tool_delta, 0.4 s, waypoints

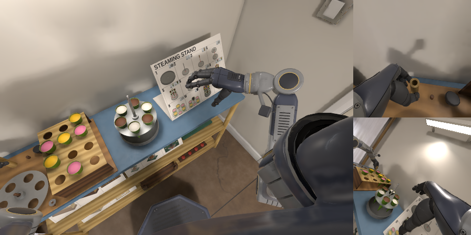R 87 421 363, -55 82 17, -78 -57 25, 96, tips 15 -12 123, 21 106 124, 4 106 125, -13 107 122, -28 104 102. L -720 659 211, 24 85 47, 89 0 -46, 11, tips 15 -25 125, 16 -59 126, 6 -43 74, -10 -40 66, -21 -39 59. Base. Camera 734, 0 84 54, 100 0 0

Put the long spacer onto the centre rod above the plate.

R500500500 L504501494500500500489t502481495i503517494m500500495r500500495l501500497
